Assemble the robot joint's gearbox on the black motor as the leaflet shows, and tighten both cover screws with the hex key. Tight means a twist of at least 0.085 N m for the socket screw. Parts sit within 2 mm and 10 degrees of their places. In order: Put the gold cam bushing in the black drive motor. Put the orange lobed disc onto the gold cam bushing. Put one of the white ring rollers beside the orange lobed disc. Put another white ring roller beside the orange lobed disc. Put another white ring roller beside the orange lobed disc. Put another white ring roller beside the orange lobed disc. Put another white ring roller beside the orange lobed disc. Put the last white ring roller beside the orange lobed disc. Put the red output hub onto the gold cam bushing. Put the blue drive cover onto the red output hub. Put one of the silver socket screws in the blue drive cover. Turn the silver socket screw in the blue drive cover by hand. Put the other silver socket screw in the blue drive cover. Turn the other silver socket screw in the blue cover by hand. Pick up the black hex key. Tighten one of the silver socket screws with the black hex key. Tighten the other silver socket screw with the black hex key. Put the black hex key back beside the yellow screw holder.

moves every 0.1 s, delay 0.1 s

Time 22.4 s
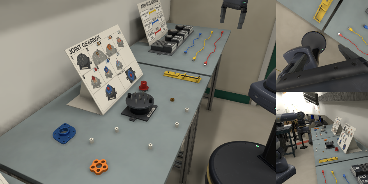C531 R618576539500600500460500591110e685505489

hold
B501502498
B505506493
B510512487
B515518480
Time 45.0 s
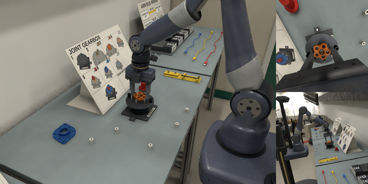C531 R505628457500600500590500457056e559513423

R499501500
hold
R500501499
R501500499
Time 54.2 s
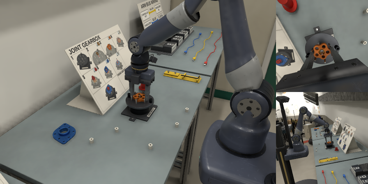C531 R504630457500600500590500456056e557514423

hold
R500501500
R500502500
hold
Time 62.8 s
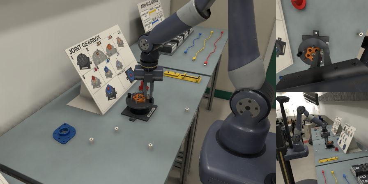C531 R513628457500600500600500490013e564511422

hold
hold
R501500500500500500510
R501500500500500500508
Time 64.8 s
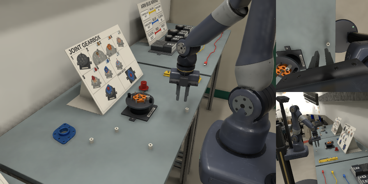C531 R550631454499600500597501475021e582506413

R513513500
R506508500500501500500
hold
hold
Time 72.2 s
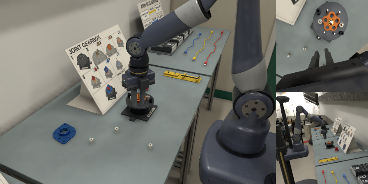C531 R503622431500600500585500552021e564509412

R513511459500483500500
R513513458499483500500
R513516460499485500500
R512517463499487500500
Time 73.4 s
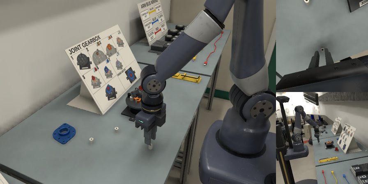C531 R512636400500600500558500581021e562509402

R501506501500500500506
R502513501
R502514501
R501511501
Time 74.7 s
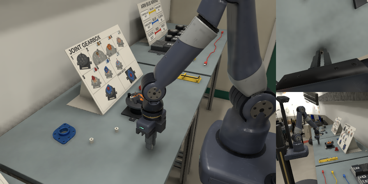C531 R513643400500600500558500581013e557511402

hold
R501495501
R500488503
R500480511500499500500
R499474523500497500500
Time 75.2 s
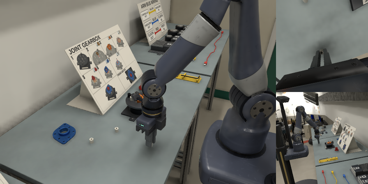C531 R513639401500600500558500581013e559510402

R498473535500496500500
R497474543500496500500
R497476547501495500500
R497479550501494500500
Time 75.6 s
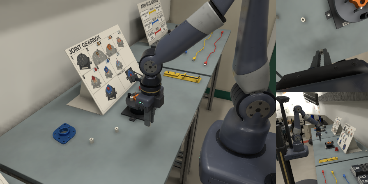C531 R512628416500600499553501585013e568508406

R496483551501494500500
R496486551501495500500
R496490547501496499500
R497494541501497499500
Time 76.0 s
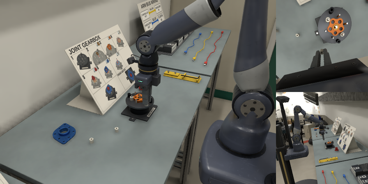C531 R510620440500600499546501589013e570508413

R498500530501498500500
R499505519
R499506510500499500500
hold
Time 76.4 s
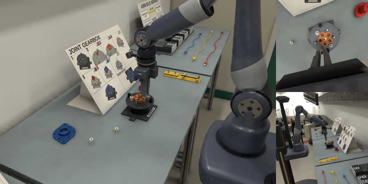C531 R510621449500600500544500590013e567509416

hold
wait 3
R501500500
R501502500
R501504500
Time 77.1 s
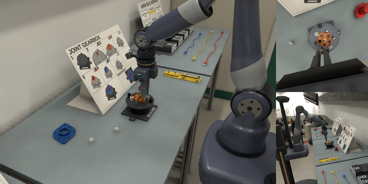C531 R509622450500600500543500590013e566509417

R501504500
R501504500
R501504500
R500505500
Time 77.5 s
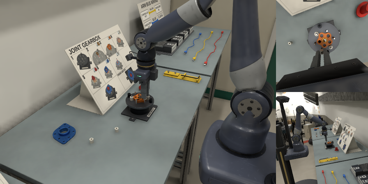C531 R510624450500600500543500590013e565510417

R501505500
R501504500
R501504500
R500505500
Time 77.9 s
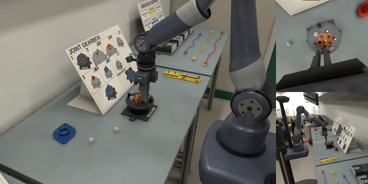C531 R510626450500600500543500590013e564510418

R500505500
R501504500
R501504500
R501503500
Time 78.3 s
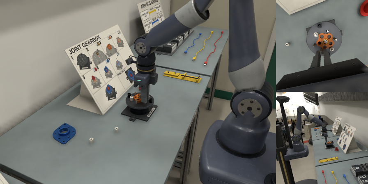C531 R510628450500600500543500590013e563511419

hold
hold
R500500500500500500510
R500500500500500500508
hold
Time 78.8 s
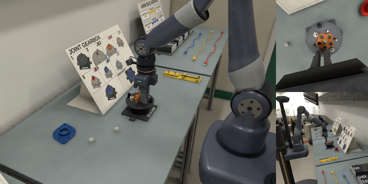C531 R510629450500600500543500590015e562511419

hold
R501498501
R501493501
R500487499
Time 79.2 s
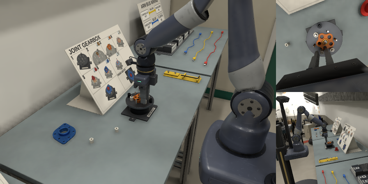C531 R510628450500600500543500590021e562511419

R497485496500499500500
R492487491500497500500
R483494483500494500500
R475501475500492500500
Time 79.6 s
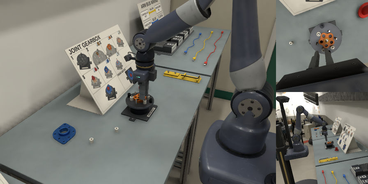C531 R508623448500600500542500591021e565510417

R470508470500489500500
R468512467500487500500
R468515467500487500500
R470518469500488501500
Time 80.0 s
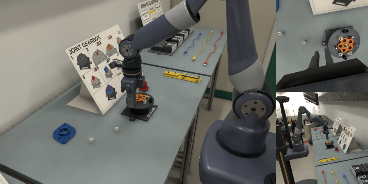C531 R495626436501600500527500596021e556512414

R475518475499490501500
R481517480499493501500
R488513488500496500500
R494510494500497500500
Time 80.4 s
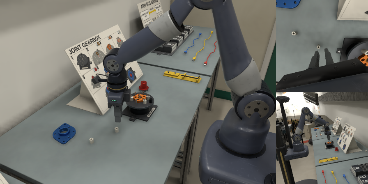C531 R484633425500600500512500599021e545518412

R498505498
hold
hold
hold
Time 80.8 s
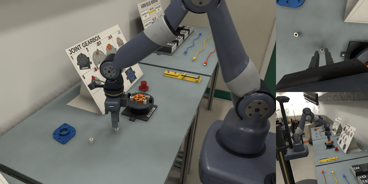C531 R482636423500600500509500600021e542519412

hold
hold
R502499501
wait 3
R501507500500500500506
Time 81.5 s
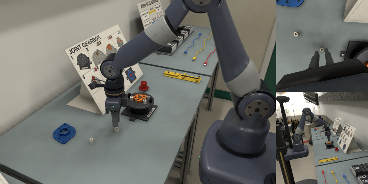C531 R482636423500600500510500600021e542519412

R501513500
R501514500
R501511500
R501506500
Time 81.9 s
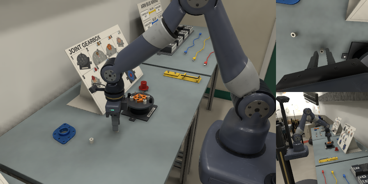C531 R482641423500600500510500600027e540521412

hold
hold
hold
R501500500500500501481
hold
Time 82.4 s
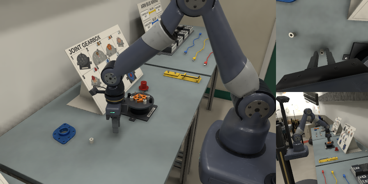C531 R482642423500600500510500600026e539521412

hold
hold
hold
hold
R501495501500501500500
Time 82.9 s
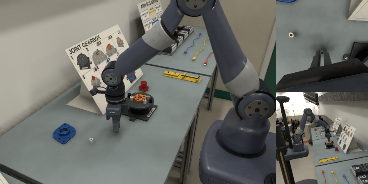C531 R482643423500600500510500600013e539521412

R502488502
R505480509500502500500
R509473519500505500500
R513470529499507500500
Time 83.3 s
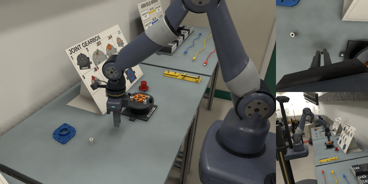C531 R483636425500600500512500599013e542519412

R516470537500509500500
R517473541500511499500
R518475542500512499500
R519479543500511500500
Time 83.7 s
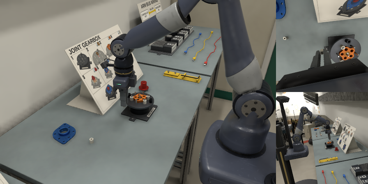C531 R490624441500600499527501596013e552514417

R519483544501510500500
R517490541501509500500
R514498534501507500500
R510505523500504500500
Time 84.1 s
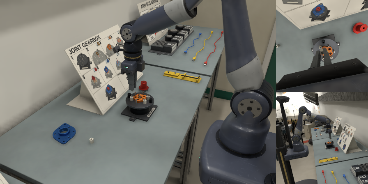C531 R498618459499600500541501591013e558513422

R506509512500502500500
R503508504
R501504501
hold
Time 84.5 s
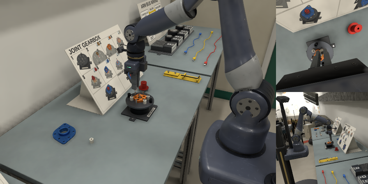C531 R500621464499600500543501590013e558514425

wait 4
R501500499
R500500499
hold
hold
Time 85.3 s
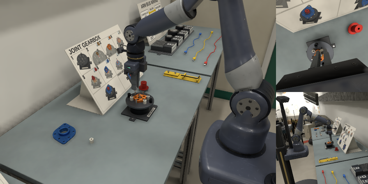C531 R500621464499600500543500590013e558514425

hold
R501500500
R502502500
R502504500
R501504500
R500504500
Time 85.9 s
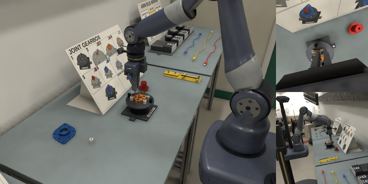C531 R500623464499600500543500590013e557514425

R500504500
R500504500
R500504500
R501505500
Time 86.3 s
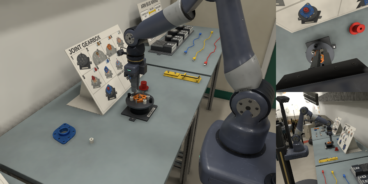C531 R500624464499600500543500590013e556515426

R501505500
R501504500
R501504500
R501504500
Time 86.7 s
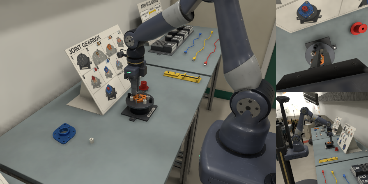C531 R500627464499600500543500590013e555515427

R501504500
R501503499
hold
R501500500
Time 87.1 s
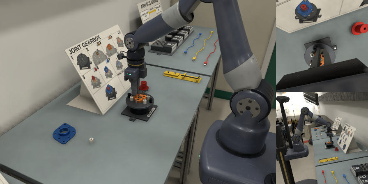C531 R500628464499600500543500590013e555516427

hold
hold
R501500500500500500510
R501500500500500500508
hold
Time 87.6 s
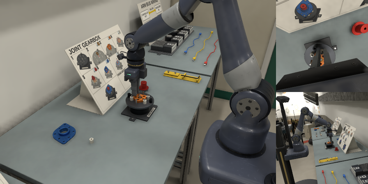C531 R500629464499600500543500590017e555516427

hold
R500495500
R500488500
R498483496
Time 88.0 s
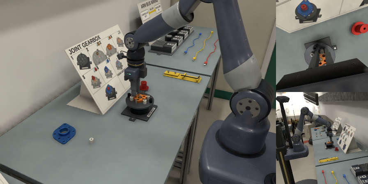C531 R500627464499600500543500590021e555516427

R495482490501498500500
R487485480501496500500
R479492469500493500500
R474498462499491500500
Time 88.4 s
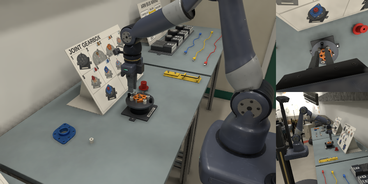C531 R494621456500600501538500593021e556514422

R471503457500489500500
R470506456500488500500
R471508456499487500500
R471510457499487500500
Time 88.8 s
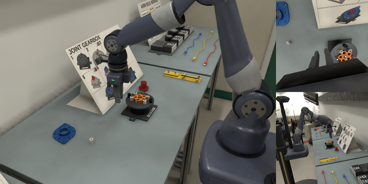C531 R481623437500600500521500598021e548517416

R472512458500487500500
R472514458500487500500
R472515459499488501500
R475516463499491501500
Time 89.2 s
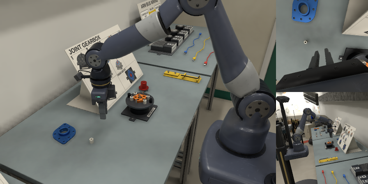C531 R468629419500600500501500600021e537523410

R480515470500493500500
R485514478500495500500
R492512488
R497508495499499501500
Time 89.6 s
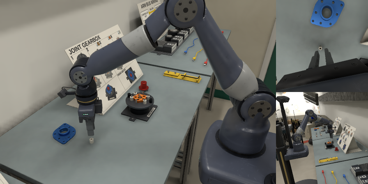C531 R461635409501600501494499600021e531527406

hold
hold
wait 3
R502499501
hold
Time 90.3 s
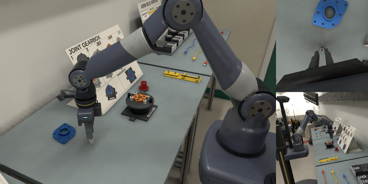C531 R460637408500600500493500600021e529529405

R501498501
hold
hold
R502506500500500500506
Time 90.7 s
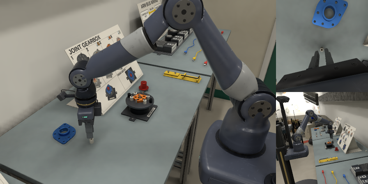C531 R460636408500600500493500600021e529528406

R502513500
R502514500
R502511500
R501506500
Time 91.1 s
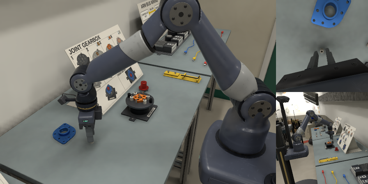C531 R461641408500600500493500600027e528530406

hold
hold
hold
R502499500500500500481
hold
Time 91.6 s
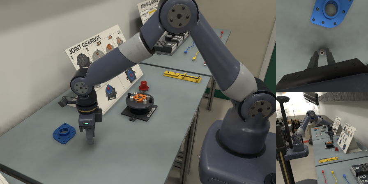C531 R461643408500600500493500600027e527531406

hold
hold
hold
hold
R501496501
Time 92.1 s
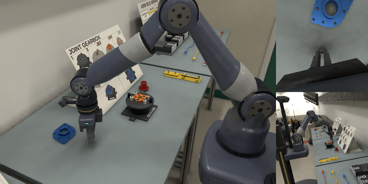C531 R461643408500600500493500600013e527531405

R502489502
R507481507500502501500
R515475515500506501500
R523473524500509500500
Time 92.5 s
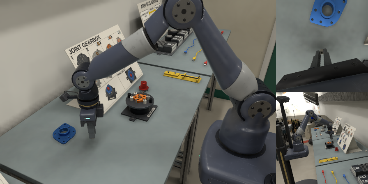C531 R463637410500600500496500600013e530528406

R529475530500510499500
R532477533500512500500
R533480534500514500500
R534483535500515499500
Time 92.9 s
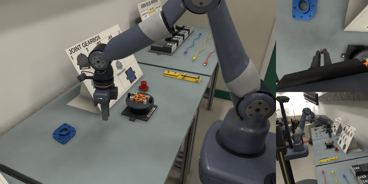C531 R475627423499600500513500599013e542519410

R535485537500515499500
R534488536501513500500
R533490535501512500500
R531494532500510500500
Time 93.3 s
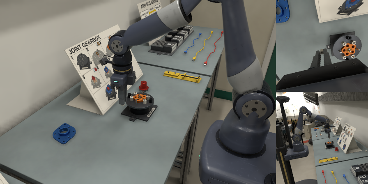C531 R490621438499600500533500594013e554513415

R526498527500507500500
R520501520501505499500
R512504513501503499500
R506505506500502500500
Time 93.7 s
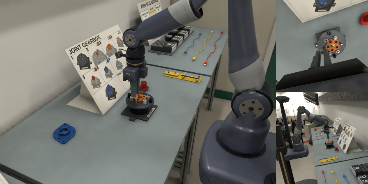C531 R500620448500600500543500590013e561511417

hold
hold
R500500500
hold
hold
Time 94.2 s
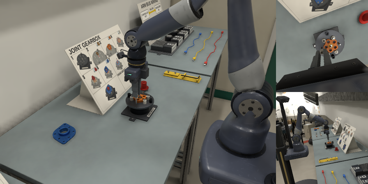C531 R501621449500600500544500590013e561511418

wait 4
R500500500
hold
hold
hold
R501500500
R502502500
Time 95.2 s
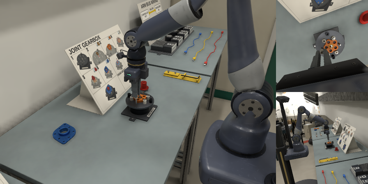C531 R501622449500600500544500590013e561511418

R502503500
R501504500
R501504500
R501504499
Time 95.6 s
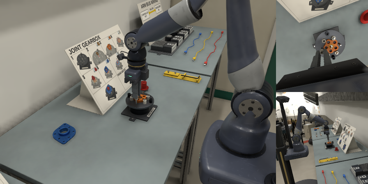C531 R501623449500600500544500590013e560512419

R500504499
R500505500
R500505500
R501505500
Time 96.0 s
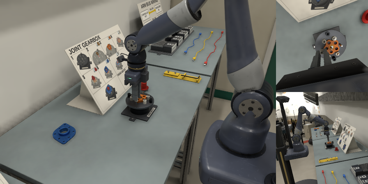C531 R501626449500600500544500590013e559512419

R501504500
R500504500
R500504500
R501504500
